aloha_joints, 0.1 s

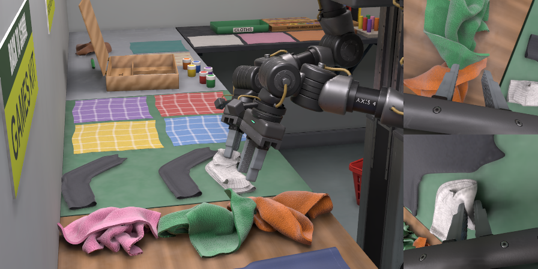R joints -21 -3 -10 106 -24 -59 75, 331 -84 822, 35 35 -87, -61 -62 -50, 12. L joints -9 18 -27 123 30 -92 8, 375 246 916, 31 3 -95, 10 -99 0, 37. Torso joints 931. Base. Camera 705 1404 1437, -18 -92 -34, -98 20 -1
[-0.158, 0.313, -0.465, 2.143, 0.518, -1.598, 0.135, 0.34, -0.358, -0.045, -0.174, 1.846, -0.420, -1.038, 1.316, 0.11, 0.931, 0.000, 0.000, 0.000]

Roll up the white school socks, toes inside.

[-0.158, 0.312, -0.465, 2.142, 0.518, -1.598, 0.134, 0.34, -0.353, -0.046, -0.176, 1.842, -0.417, -1.040, 1.314, 0.06, 0.931, 0.000, 0.000, -0.001]
